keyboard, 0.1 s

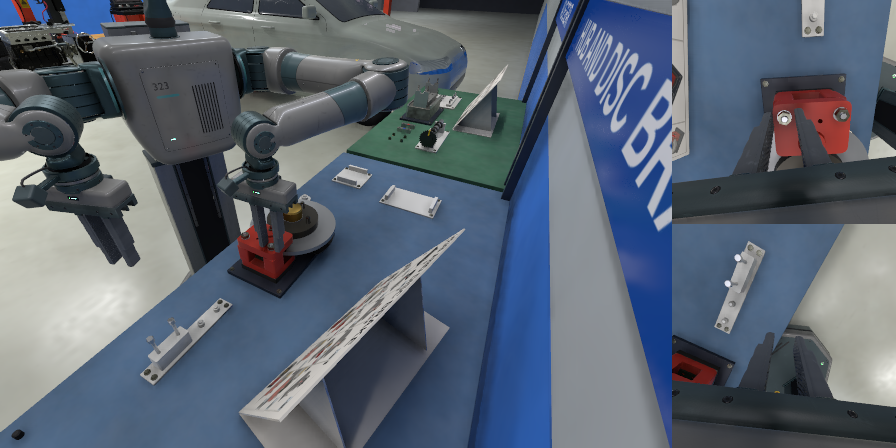R -403 429 430, 0 100 0, -99 0 15, 28. L -139 479 533, 0 100 0, -92 0 40, 30. Base. Camera 607, 1 62 79, 100 -2 0

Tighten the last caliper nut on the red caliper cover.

L> z5
